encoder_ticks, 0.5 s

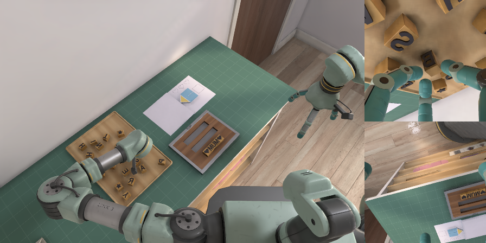R joints 111 40 -82 110 -115 131 116, 423 -180 307, 0 0 -100, 0 100 0, 142, tips 0 -82 147, 71 41 147, -71 41 147. L joints 63 77 -81 126 -162 95 154, 431 447 40, 38 29 -88, -60 80 0, 21, tips 0 32 146, 10 -6 147, -10 -6 146. Torso joints 380. Base. Camera -81 235 1046, 54 0 -84, 1 -100 1
3313,2504,1113,3296,744,3540,3368,142,0,-82,147,71,41,147,-71,41,147,2766,2926,1127,3479,199,3127,3795,21,0,32,146,10,-6,147,-10,-6,146,380,0,0,2048

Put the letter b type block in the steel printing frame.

3312,2504,1113,3296,743,3539,3368,142,0,-82,147,71,41,147,-71,41,147,2763,2920,1106,3469,191,3106,3813,21,0,32,146,10,-7,147,-10,-6,146,380,0,0,2048
